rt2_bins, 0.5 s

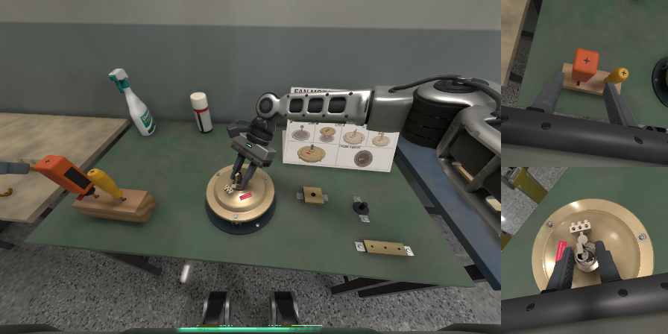R 407 32 115, -41 40 -82, 70 71 0, 30. L 322 456 266, 62 -7 -78, -11 -99 0, 56. Base. Head 0 49. Camera 118 0 495, 66 0 -75, 0 -100 0

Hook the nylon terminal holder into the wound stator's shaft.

0 128 128 128 128 128 128 153 128 128 128 128 128 128 126 128 128 128 128 128
